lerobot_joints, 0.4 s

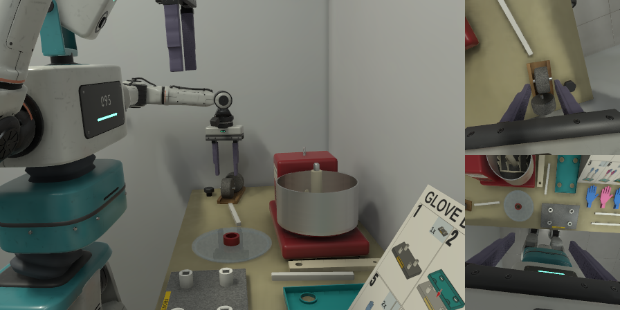R joints 153 0 -103 74 -27 98 -109, 300 56 1285, 0 0 -100, 0 -100 0, 128. L joints 94 99 -101 88 89 -83 -108, 308 628 906, 0 0 -100, -99 11 0, 56. Torso joints 384. Base. Camera 476 -790 1281, -10 97 -22, 99 9 -5
{"right_j1.pos": 152.7, "right_j2.pos": -0.3, "right_j3.pos": -103.0, "right_j4.pos": 73.5, "right_j5.pos": -26.8, "right_j6.pos": 98.4, "right_j7.pos": -108.9, "right_grip.pos": 100, "left_j1.pos": 93.9, "left_j2.pos": 99.3, "left_j3.pos": -101.1, "left_j4.pos": 88.0, "left_j5.pos": 89.5, "left_j6.pos": -82.8, "left_j7.pos": -107.5, "left_grip.pos": 44, "t1.pos": 383.9, "forward.pos": 0.0, "left.pos": 0.0, "turn_left.pos": 0.0}

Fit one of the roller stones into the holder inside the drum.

{"right_j1.pos": 152.7, "right_j2.pos": -0.3, "right_j3.pos": -103.0, "right_j4.pos": 73.6, "right_j5.pos": -26.8, "right_j6.pos": 98.4, "right_j7.pos": -108.9, "right_grip.pos": 100, "left_j1.pos": 91.5, "left_j2.pos": 98.4, "left_j3.pos": -103.9, "left_j4.pos": 87.2, "left_j5.pos": 90.2, "left_j6.pos": -77.5, "left_j7.pos": -107.6, "left_grip.pos": 44, "t1.pos": 383.9, "forward.pos": 0.0, "left.pos": 0.0, "turn_left.pos": 0.0}
